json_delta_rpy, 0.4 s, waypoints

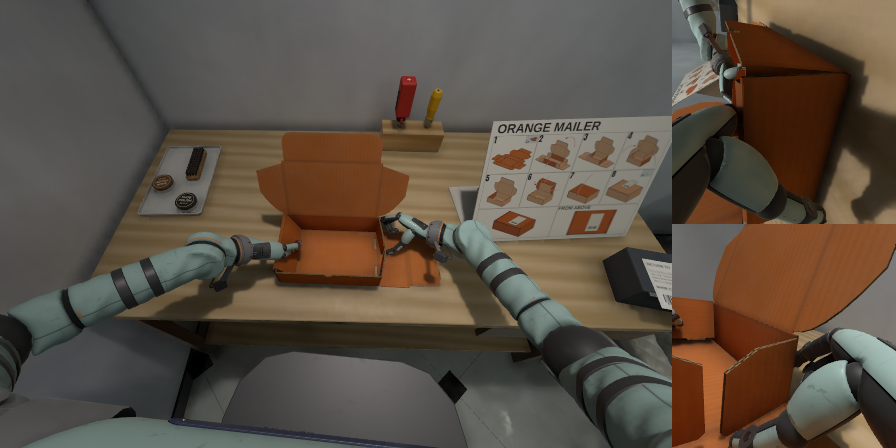R 488 -75 26, -15 72 -68, 76 53 39, 49, tips 20 -2 104, 13 83 105, 5 37 62. L 431 181 37, 64 -1 -77, -4 100 -4, 63, tips 13 -5 106, 17 -79 107, 4 -82 105. Base. Head 5 52. Camera 104 7 653, 55 6 -83, 9 -100 -1

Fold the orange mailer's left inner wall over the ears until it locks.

{"right": {"position": {"x": -1.7, "y": 0.9, "z": -8.5}, "rotation": {"roll": 0.1, "pitch": -2.2, "yaw": 0.9}, "grip": 0.43, "thumb": {"thumb_x": -32.1, "thumb_y": 2.0, "thumb_z": -5.2}, "index": {"index_x": 3.0, "index_y": -8.1, "index_z": 1.7}, "middle": {"middle_x": 0.0, "middle_y": -0.5, "middle_z": 0.4}}, "left": {"position": {"x": 1.2, "y": 0.9, "z": -0.8}, "rotation": {"roll": 0.0, "pitch": 0.1, "yaw": 0.0}, "grip": 0.62, "thumb": {"thumb_x": 0.0, "thumb_y": -7.2, "thumb_z": 0.0}, "index": {"index_x": 0.0, "index_y": 5.8, "index_z": 0.4}, "middle": {"middle_x": 0.0, "middle_y": 3.6, "middle_z": 0.0}}, "base": {"forward": 0.1, "left": -0.1, "turn_left": 0.0}, "head": {"pan": -0.1, "tilt": -0.1}}
